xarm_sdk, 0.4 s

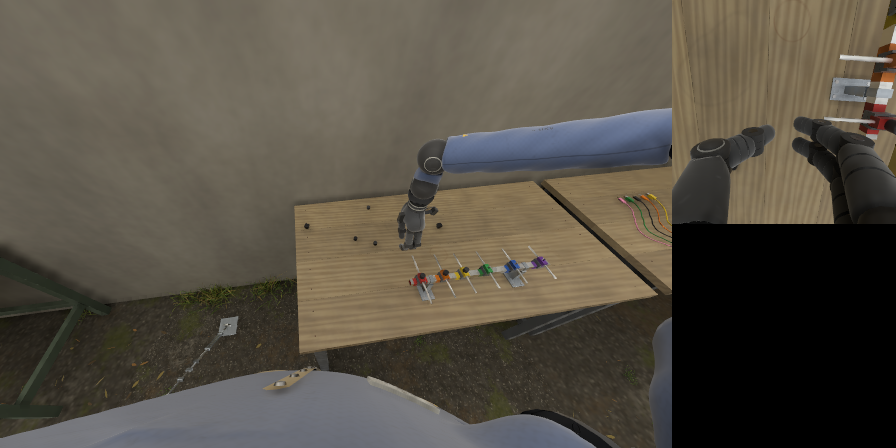R 671 -171 135, 0 -1 -100, -96 -30 1, 23, tips 0 -23 176, 15 22 178, -15 22 178. Base. Camera 133 5 832, 63 10 -77, 16 -99 0
arm.set_servo_cartesian([671.5, -170.8, 135.2, 179.7, -0.3, -72.7])
arm.set_gripper_position(126)
arm.move_thumb(0.0, -23.2, 176.4)
arm.move_index(15.2, 21.7, 177.6)
arm.move_middle(-15.2, 22.1, 178.2)
base.move(0.0, 0.0, 0.0)

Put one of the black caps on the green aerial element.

arm.set_servo_cartesian([717.8, -56.6, 115.2, 180.2, 0.0, -72.7])
arm.set_gripper_position(127)
arm.move_thumb(0.0, -23.3, 176.4)
arm.move_index(15.2, 21.8, 177.6)
arm.move_middle(-15.2, 22.8, 178.2)
base.move(0.1, 0.1, 0.0)
